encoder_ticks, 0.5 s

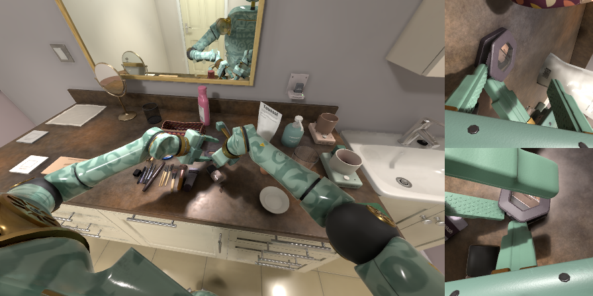R joints 75 -18 -75 52 -135 68 -30, 516 251 17, 14 55 -82, 97 -23 1, 0. L joints 14 58 -14 123 -146 54 -89, 523 277 53, 72 -37 -58, 55 -20 81, 72. Torso joints 265. Camera 169 39 471, 64 34 -69, 47 -88 0
2907,1844,1190,2644,514,2821,1701,0,2206,2703,1891,3452,388,2657,1039,72,265

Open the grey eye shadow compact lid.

2902,1841,1190,2635,514,2815,1698,0,2212,2701,1888,3448,392,2658,1037,72,264
